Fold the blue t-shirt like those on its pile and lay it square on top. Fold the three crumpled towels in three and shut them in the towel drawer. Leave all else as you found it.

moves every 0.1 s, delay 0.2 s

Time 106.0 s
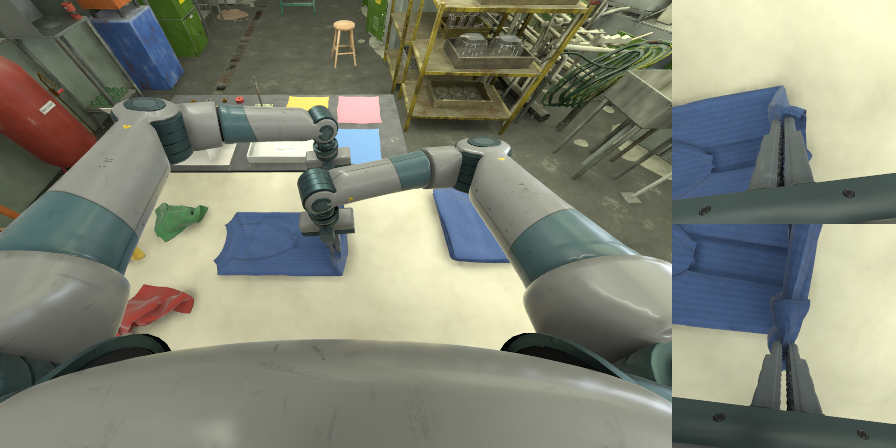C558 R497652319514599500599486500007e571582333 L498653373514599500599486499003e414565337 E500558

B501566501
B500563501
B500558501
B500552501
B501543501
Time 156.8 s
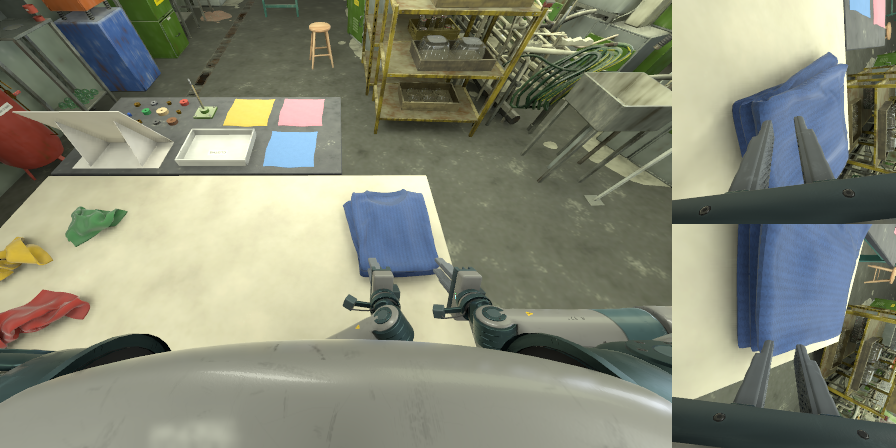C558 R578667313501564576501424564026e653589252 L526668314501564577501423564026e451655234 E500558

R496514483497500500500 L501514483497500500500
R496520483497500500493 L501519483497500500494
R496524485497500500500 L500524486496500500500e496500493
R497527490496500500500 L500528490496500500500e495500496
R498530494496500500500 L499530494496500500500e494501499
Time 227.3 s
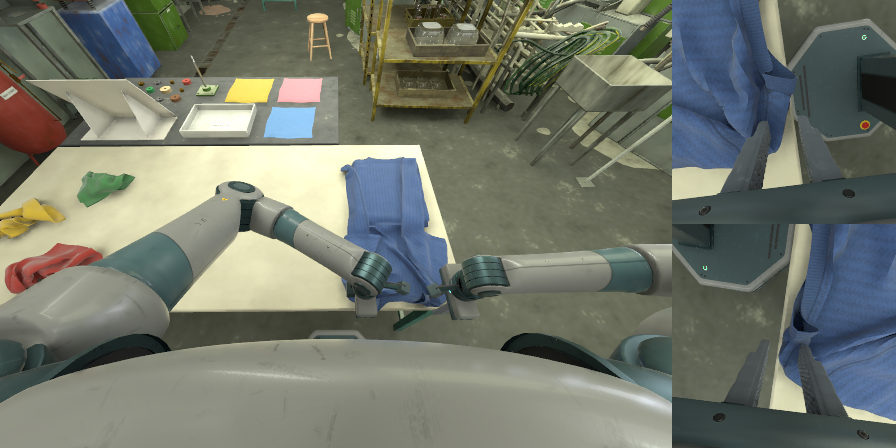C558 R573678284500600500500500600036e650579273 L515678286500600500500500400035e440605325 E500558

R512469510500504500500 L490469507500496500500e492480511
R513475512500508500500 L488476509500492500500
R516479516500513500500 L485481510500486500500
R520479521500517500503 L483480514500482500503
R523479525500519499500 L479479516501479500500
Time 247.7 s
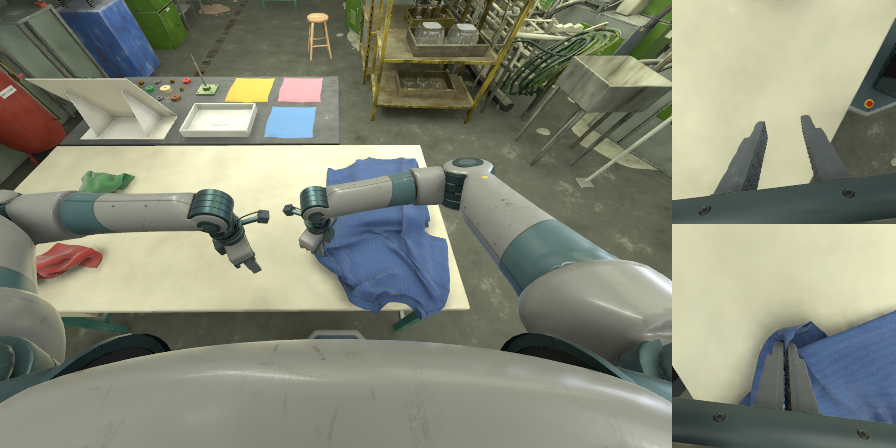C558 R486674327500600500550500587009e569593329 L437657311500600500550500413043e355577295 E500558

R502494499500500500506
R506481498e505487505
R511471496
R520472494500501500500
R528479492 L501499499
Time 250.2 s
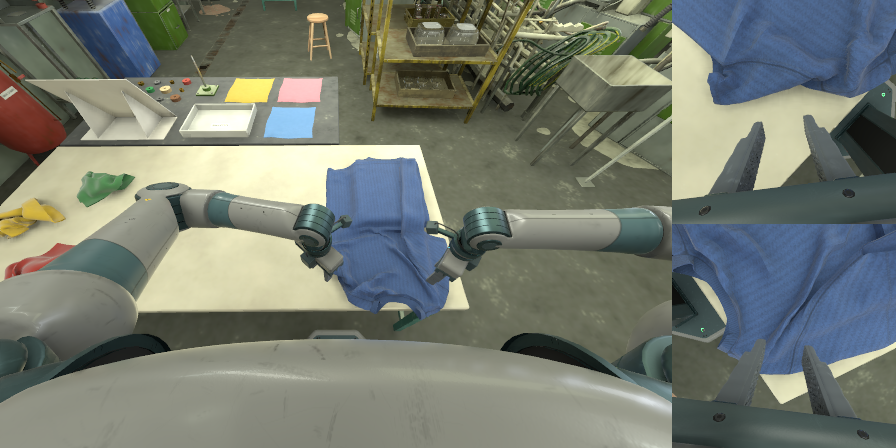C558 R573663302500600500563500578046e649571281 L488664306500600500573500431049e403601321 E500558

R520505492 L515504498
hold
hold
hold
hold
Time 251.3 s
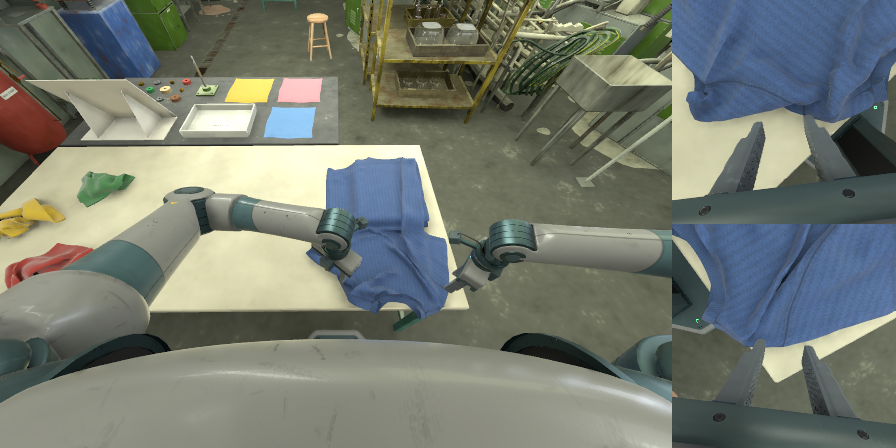C558 R585666298500600500565500576046e656567267 L497666305500600500576500435049e414605322 E500558

hold
R499500499500497500500 L499500499501504500500
R500501499501493500500 L500501499501508500500
R500502498501487500500 L501502498501514500500e502492506
R501502498501484500500 L502502498501518500500
R501502498501482500500 L502503497501520500500
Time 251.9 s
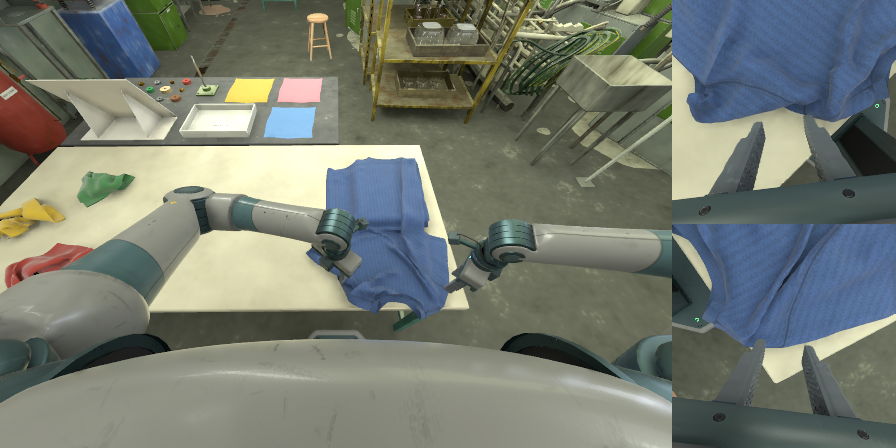C558 R584666298500600500562500578046e656567267 L497666305500600500574501432049e414605322 E500558

R501502499501481500500 L502503497501521500500
R500503499501481500500 L501503497501521499500
R500503499501481500500 L502503498501522499497
R500503498501481500500 L501503497501522500500
R501503498501480500500 L502503497501522500500
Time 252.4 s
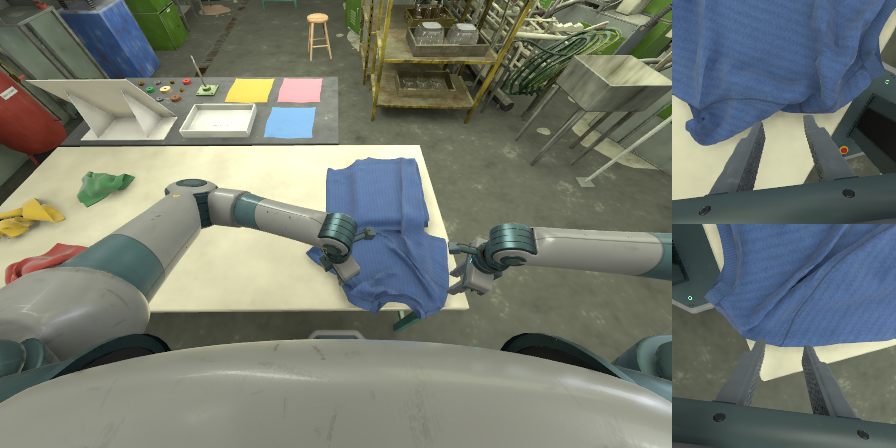C558 R585668297500600501540499592046e656567266 L498668305500600502552502415049e416602324 E500558

R501503498501480500500e501497500 L502503497501521500500
R501503498501481500500 L502503498501521500500
R500502498501481500500 L502503498501521500500
R500502498502481500500 L502503498501522500500
R500503499502481500500 L502503497501522500500
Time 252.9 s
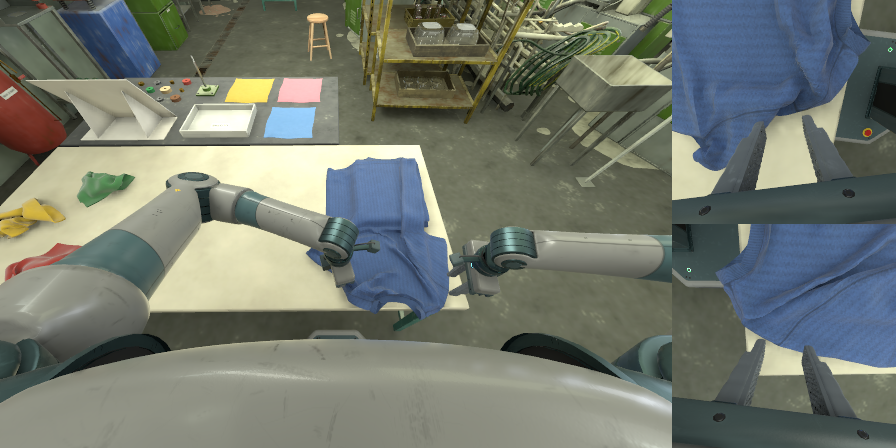C558 R586670297499600502512498599046e657566265 L499670304501600503522503403046e418599326 E500558

R501503498501481500500 L502503497501522500500
R501503498501481500500 L502503497501521500500
R501502498501481500500 L502503498501521500500
R500503498501481500500 L502503498501521500500
R500503498501481500500 L502503497501521500500
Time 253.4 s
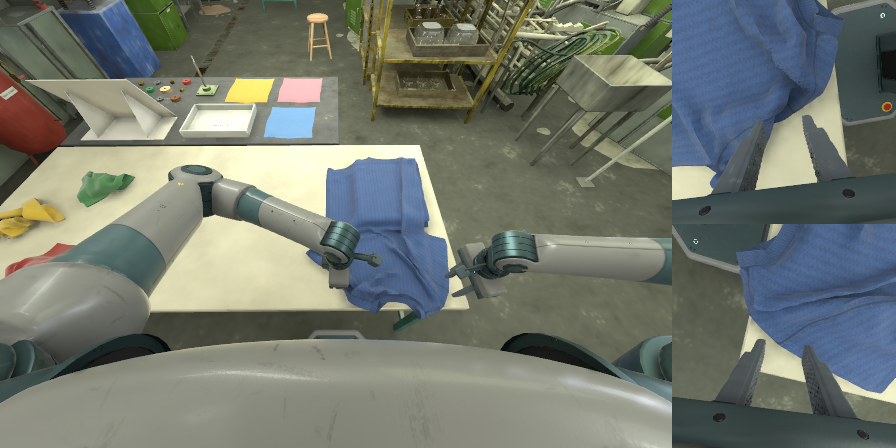C558 R586671297498600504484496599046e657566264 L500671303502600504490504401046e420595329 E500558

R500503498501480500500 L502503497501521500500e507489506
R501502498501480500497 L502502497501522500500
R501502499501481500500 L502502497501522500500
R501503498501481500500e501496501 L502503497500522500500
R501503498501481500500 L502503497501521500500
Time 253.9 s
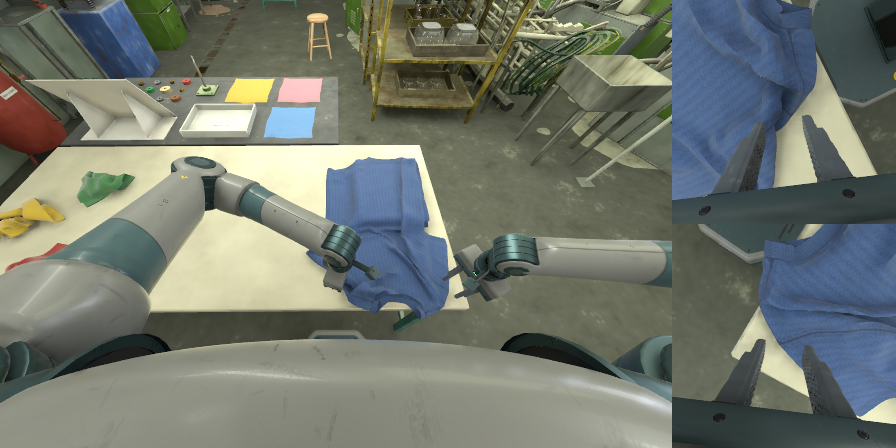C558 R587673296497600504457495590046e657565264 L502673302503600505460506409046e422591331 E500558

R500503498501481500500 L502503498501520500500
R500502498501484500500 L502502497501517500500
R500501498501488500500 L501501498500513500500
L501501498500508500500
hold
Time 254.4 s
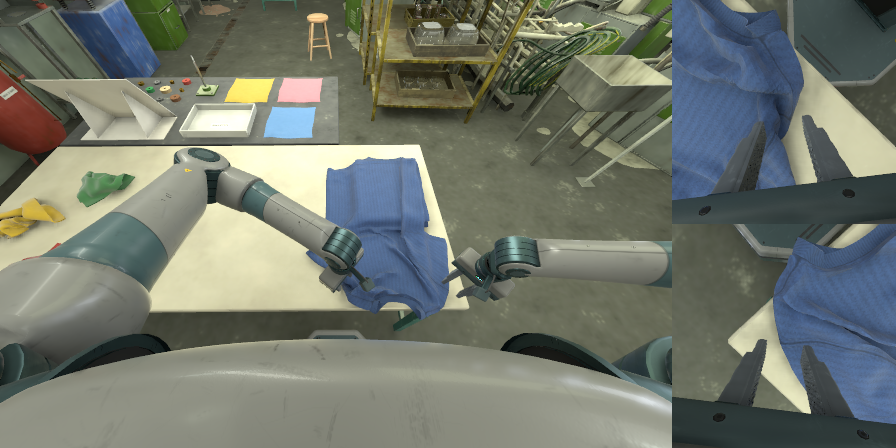C558 R587674296495600505434494575043e658564264 L503674301505600505434507425046e425588333 E500558

L499500499
hold
hold
hold
R499502499 L498501497501500499497
R499506499 L496505495
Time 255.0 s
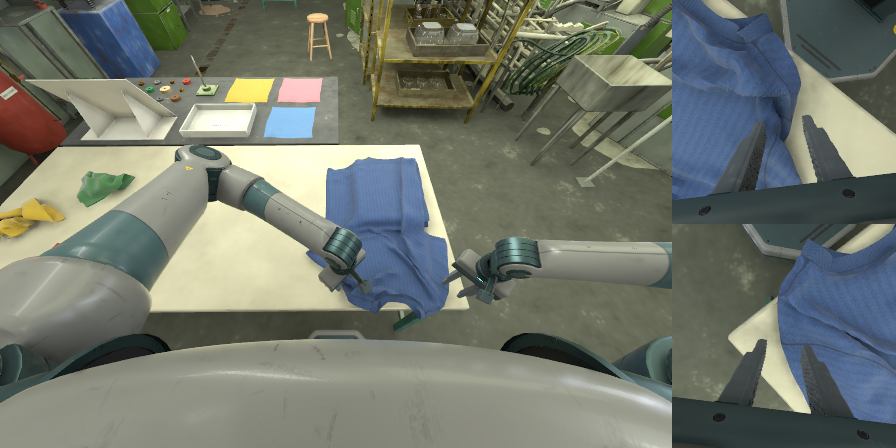C558 R588675296495600505430493571043e658564263 L503675301505600505429507430046e425587333 E500558

R498511499 L494509493502500498496
R498514499 L495513493502500498500
R499515500 L496515495502500498500
R499515500 L497516496
R499513499 L499514499
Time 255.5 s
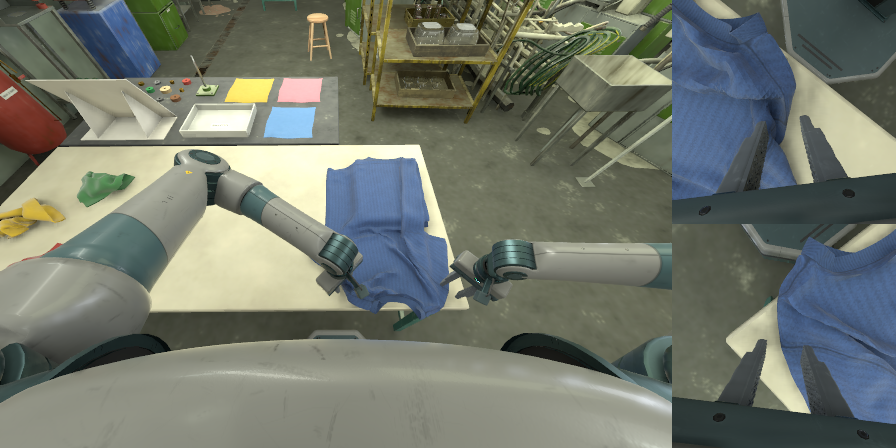C558 R587678296495600505430493571043e657566265 L502677300507600506429509430040e424590332 E500558

R499510499 L499511499
R498505500 L501506500
R497501502501500501494 L501503501500500499495
R496500503 L502501502501500499500
R494500504501500501487 L502500503501500499493
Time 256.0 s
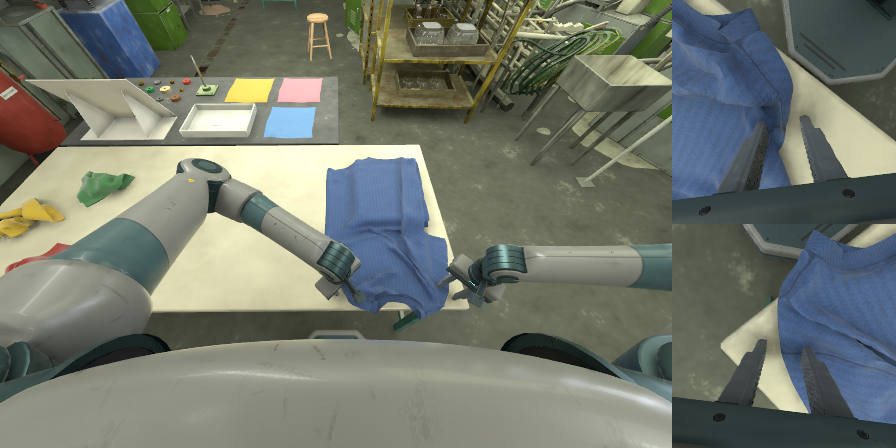C558 R587683296495600505430493571043e656568267 L502683299508599507429511430040e423593330 E500558

R494500504501500501500 L503500503
R495499504501500501493 L503500503501500499493
R495499503 L503500503
R495499503502500501492 L503500503501500499494
R496499502 L503500503
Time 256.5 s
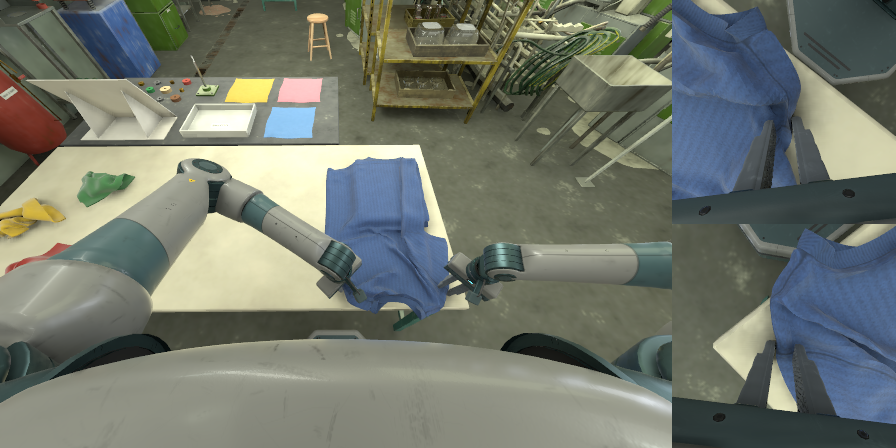C558 R586683298494600506430492571023e655569268 L503683301509599508430512430021e423593330 E500558

R496499502501500501500 L502500503501500499497
L502500502
R498499501
hold
R499499500500500500492 L499500500500500500494
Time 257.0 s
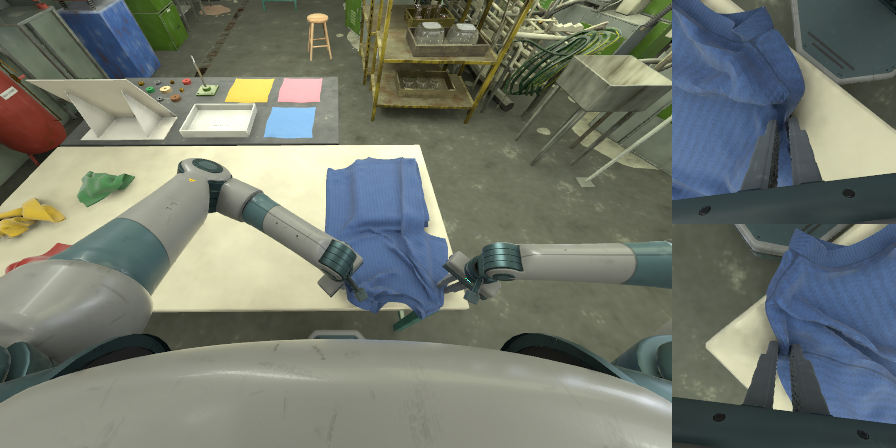C558 R584683299493599507430490571015e655569268 L504682302510599510430514430013e424593330 E500558

hold
hold
R499499499500500500497
hold
R499499499501500500505
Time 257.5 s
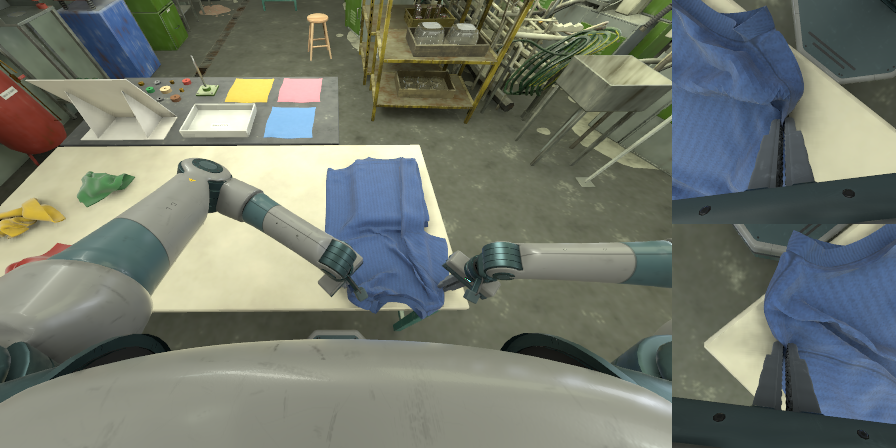C558 R584683299492599507430490571005e655569268 L505682302510599510430514430004e424593330 E500558

R499499499501500500495 L499500499500500500495
hold
hold
hold
hold
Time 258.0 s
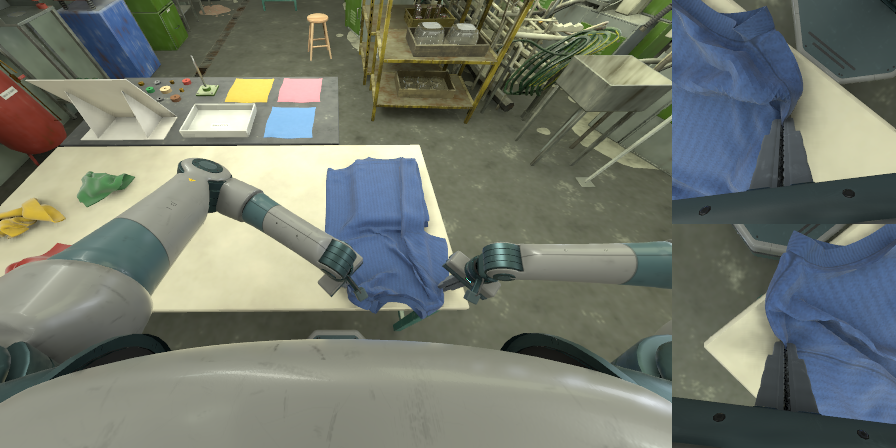C558 R584683299492599508430489571002e655569268 L505682302510599510430514430002e423593330 E500558

hold
R501493502499502499500 L498494501499498501500
R502485505498504498500 L497486503498495502500
R503476510497507497500 L495477506496492503500
R503469513496510497500 L494469508495489504500
R504462516495513496500e499483509 L493463511494487505500e499472511
R505458517495514496500e499481510 L492458512494486505500
R505455519497514497500 L493456515495487504500
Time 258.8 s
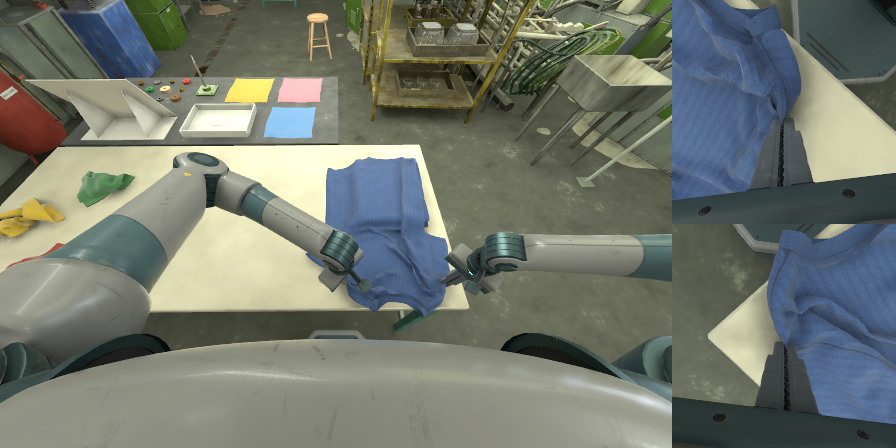C558 R585677302495600505435493576002e655566269 L503676304507600507435510425002e423589332 E500558

R504455520499513498500 L494455516497487503500
R504454520501512499500 L495455518500488501500
R504454521502511500500 L495454519502489500500
R504454521503511500500 L495454520503489500500
R504455522503511500500 L495455521504489500500
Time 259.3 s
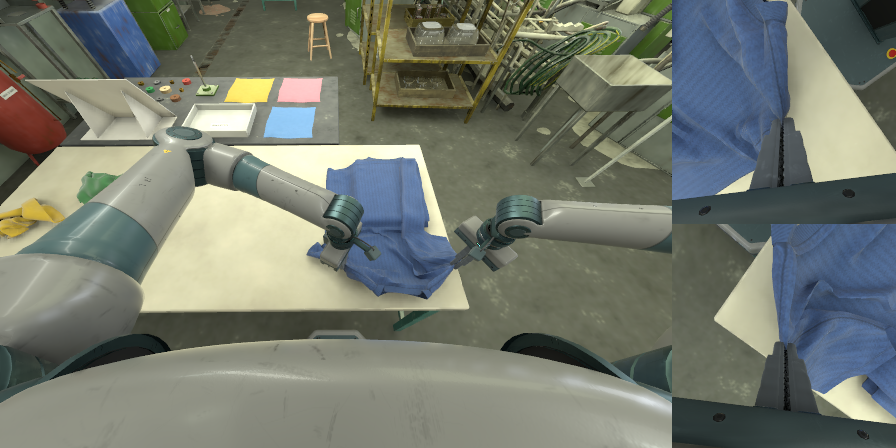C558 R588658310499600502451498587002e656559269 L501658311501600502450502413002e421577336 E500558

R503455522503511500500 L495455522504489500500
R503455522503511501500 L495455522504489499500
R503454522504511501500 L494454523503489499500
R503454522504511501500e500484502 L494454522503489499500
R503454521504511500500 L494454522504489499500
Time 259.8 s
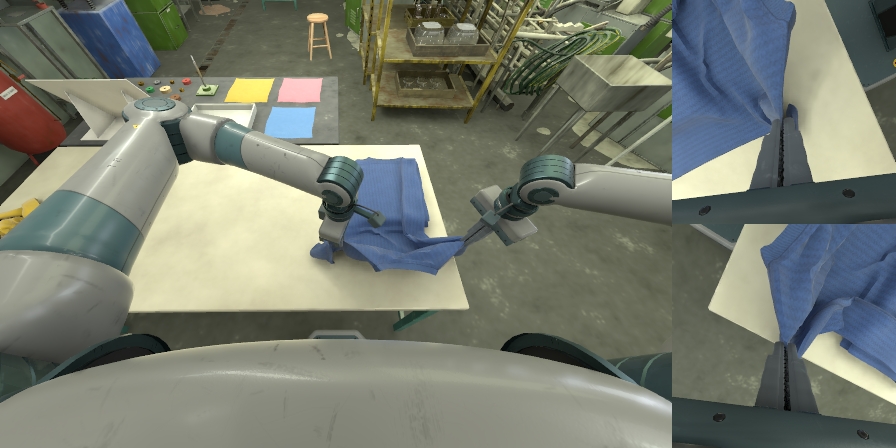C558 R590639320499600506466494594002e657553267 L499639320501600507465507407002e417564338 E500558

R503454521504511500500 L495454522504489499500
R502454521504510500500 L495454521504490500500
R502453521504510501500e499492505 L495454521504490500500e496466499
R501453520503508501500e497485508 L496454521504492499500e495466498
R501453520504506501500 L496453520504494499500
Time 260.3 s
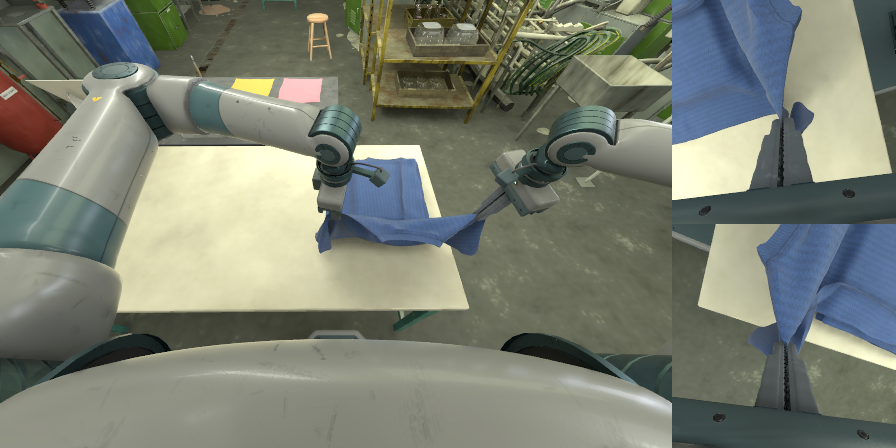C558 R592621329500599512481488597002e658547268 L498621330501599512480512403002e414551338 E500558

R501453520504504500500 L496453520504496499500
R500454520504503500500 L496453519504497499500
R501453520504503500500 L496453519504497499500
R501452520504503500500 L497453519505497500500
R501452519504503501500 L498453519505497500500
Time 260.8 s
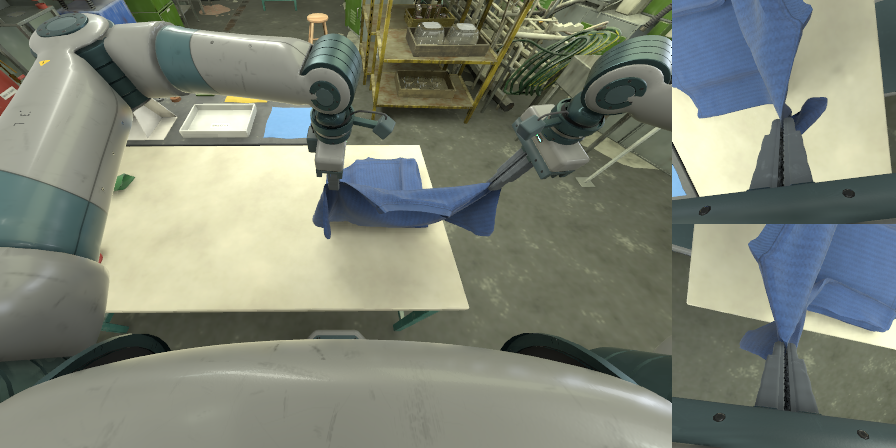C558 R593601338500598518490482598002e656541270 L496601339501598518489518402002e412536337 E500558

R500452519505503501500e493481510 L498453519505496500500
R500453518505504501500e492481511 L498453519504496499500
R499452519505504500500 L498452519504497499500
R499452518504504500500 L498452518505497499500
R499453518504503500500 L498453518505497499500
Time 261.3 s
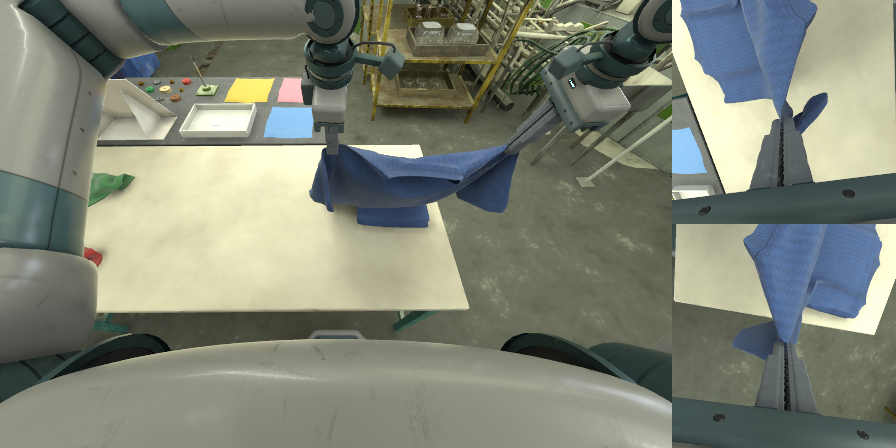C558 R593581347499597524494476597002e654533274 L496581348500597524494524403002e411524335 E500558

R499456516504503500500 L499456516505497499500
R499461514504503500500 L499461514504497499500
R499467511504502500500 L499468511e504482495
R499475509 L498475508502498500500
R499484505502501500500 L498484505502499500500
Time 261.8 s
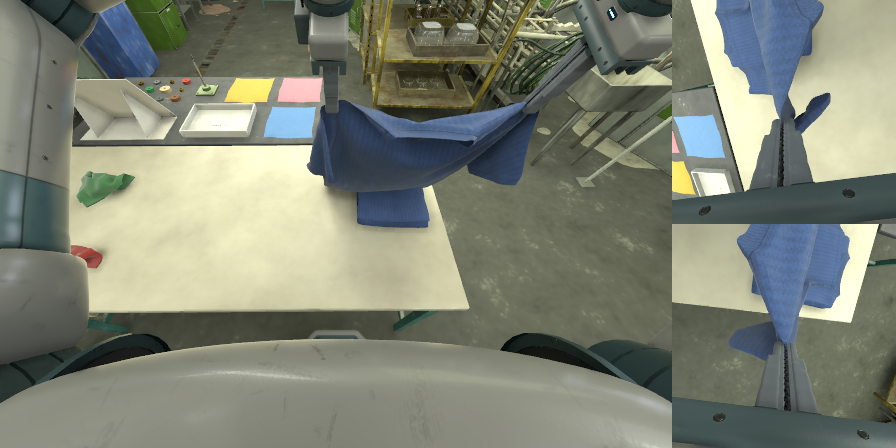C558 R594563355500596529499471596002e650527279 L496563355501596529498529404002e412514332 E500558

hold
hold
hold
hold
hold
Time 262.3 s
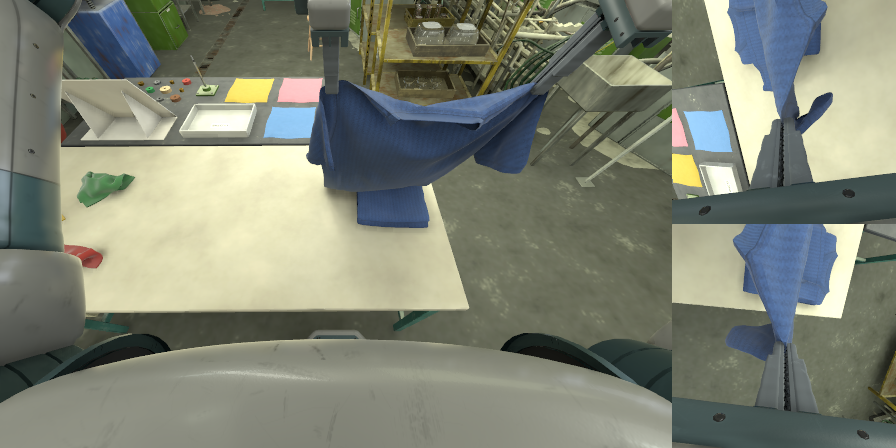C558 R594557357500595531500469595002e649524281 L496556358500595531499531405002e413510331 E500558

hold
R498498498 L498499498
hold
hold
hold
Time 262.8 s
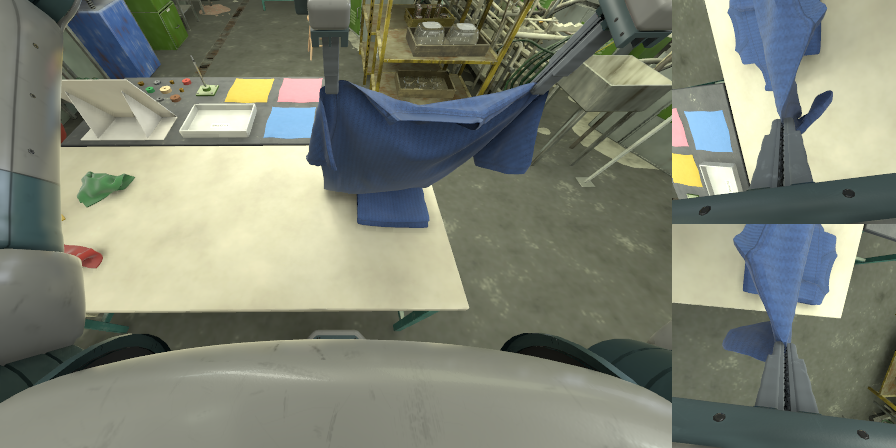C558 R594557357500595531500469595002e649524281 L496556358500595531499531405002e413510331 E500558

L498499499
hold
hold
hold
hold
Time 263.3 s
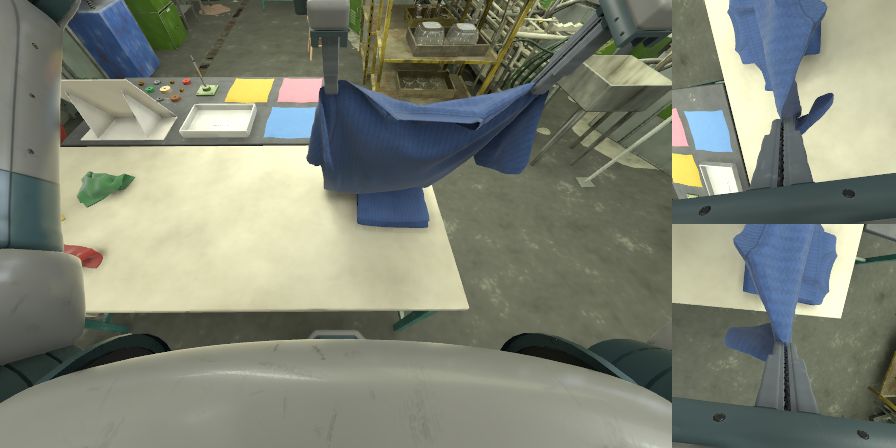C558 R594557357500595531500469595002e649524281 L496556358500595531499531405002e412510331 E500558

hold
hold
hold
hold
hold
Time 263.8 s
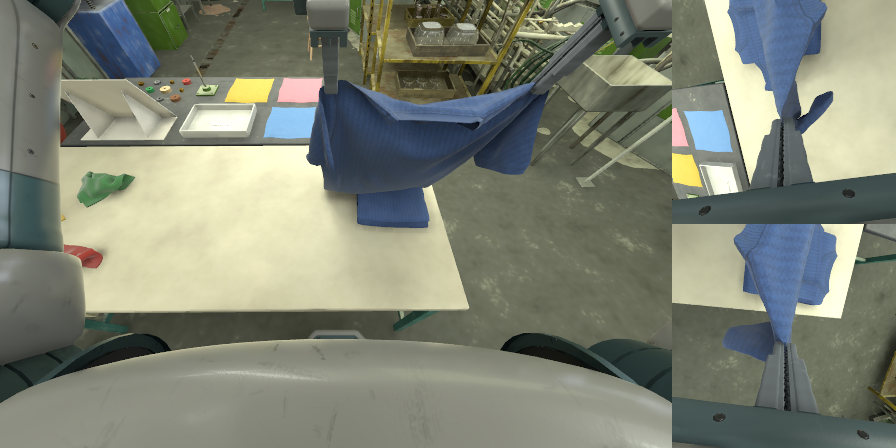C558 R594557357500595531500469595002e649524281 L496556358500595531499531405002e412510331 E500558

hold
hold
hold
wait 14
R499490502 L498491501e500489495
R499481505501500500500 L498481505501500500500e501479491
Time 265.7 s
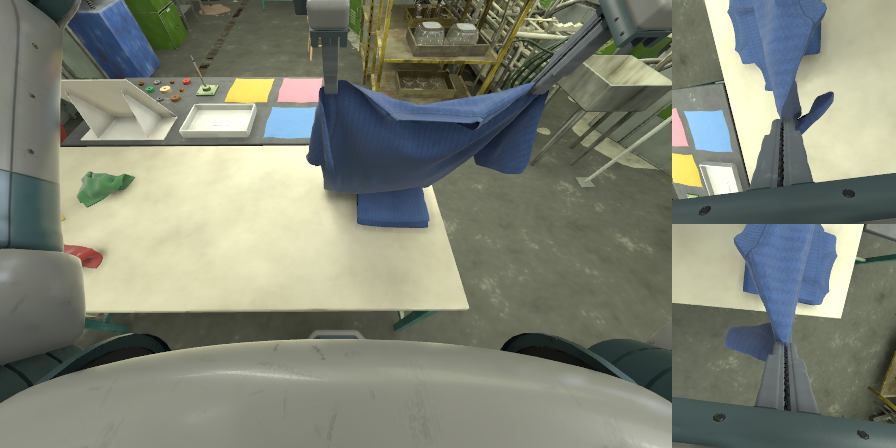C558 R594557357500595531500469595002e649524281 L496556358500595531499531405002e412510331 E500558

R500469510503500500500 L497469509502500500500e503474489
R500461512504500500500 L497461512504500499500e504476490
R500455515504500500500 L497455514504500499500e505479491
R500452516505500500500 L497452515505500500500e507479491
R499451516505500499500 L496452515505500500500e509479491
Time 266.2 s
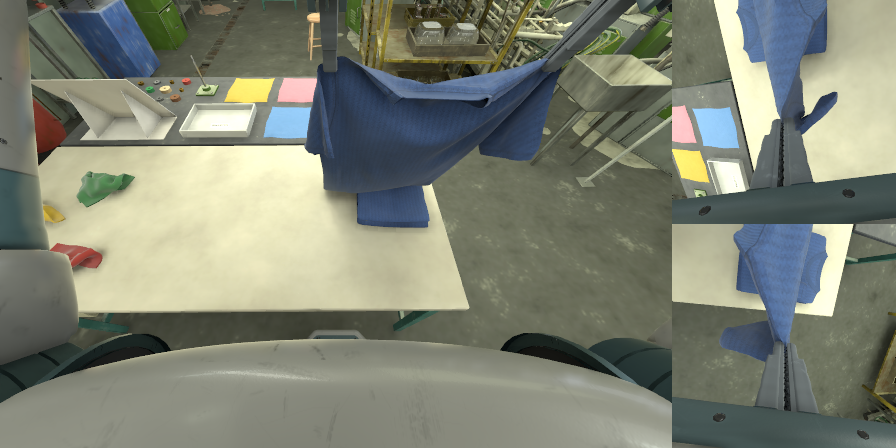C558 R594546361500594534500466594002e647521283 L495546362500594533499533406002e413502327 E500558

R499452515505501499500 L496453514506499500500e508473486
R498454513505500499500e485477509 L497455513506500500500e507469483
R497457511506500500500e486479507 L497457512506500500500e508472484
R497459509506500500500 L496459510505500500500e508479488
R495461508505500500500 L495461508505500500500e507485490
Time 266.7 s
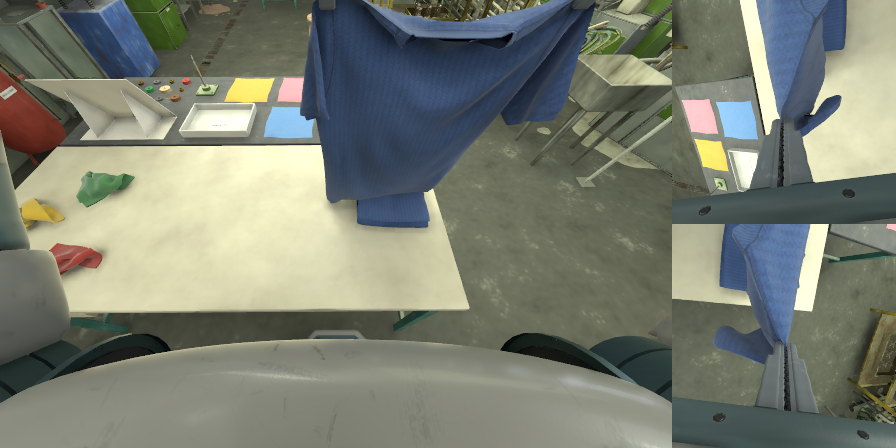C558 R594527368500592539500461592002e641512287 L495527368500592540500540408002e415492322 E500558

R488462506505500500500 L486462506505500500500e500487490
R478463504e480474507 L476464504504500500500e490489489
R467468500504501499500e479471505 L464468500504500499500e478492488
R458474497e478472506 L455474497e470495487
R454483496503500500500 L452484496502500500500e465494483
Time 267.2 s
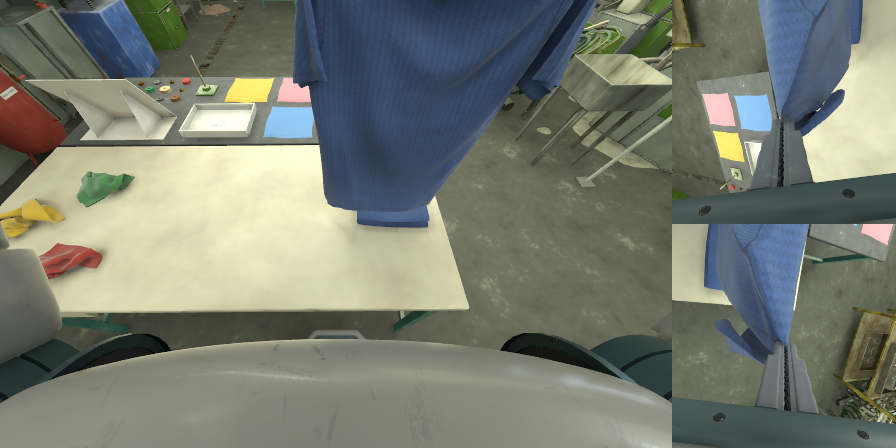C558 R590511371500589545500455589002e635503289 L490511372500589545499545411002e415484316 E500558

R455491497 L453492497e465495482
R456497498 L455497498
R456499499 L456499498
R454500499 L454500498
R451499499 L452499498
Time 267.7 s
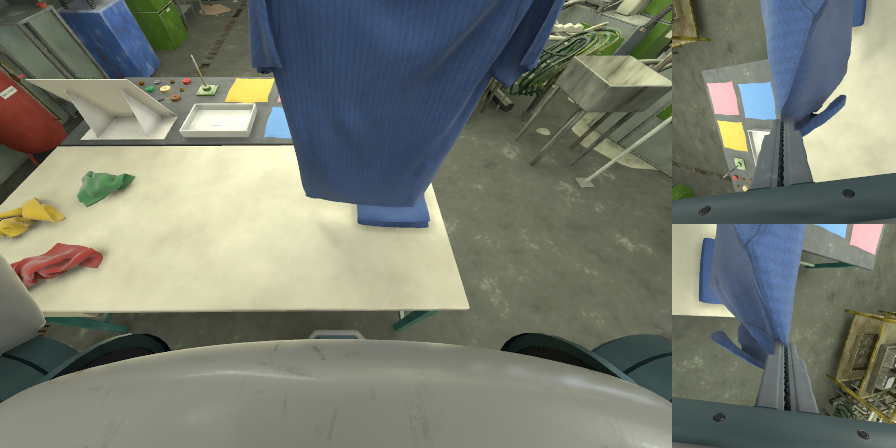C558 R573506371500588547501453588002e627494293 L471506372501588547499547412002e401481310 E500558

R452498498e472487515 L453499498e468510489
R456498497 L456499498
R465498497 L464499498
R474499498 L473499498
R485499499 L485499498
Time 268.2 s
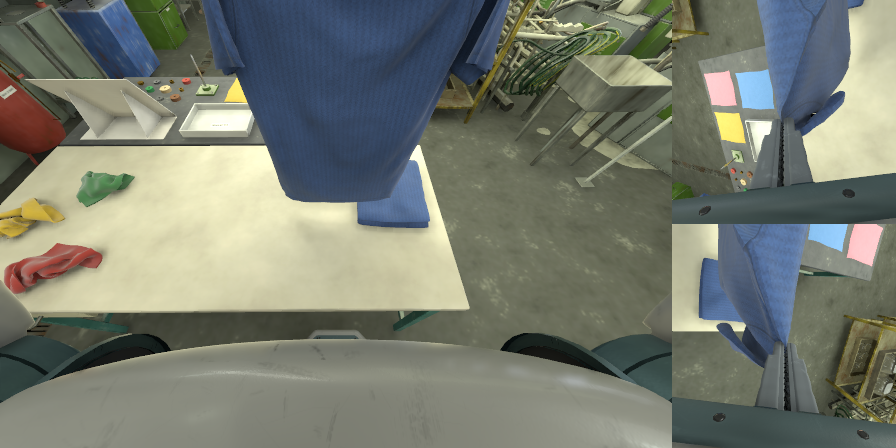C558 R554506371501588547500453588002e617489299 L452506372501588547499547412002e387485305 E500558

R493500499
hold
hold
hold
hold
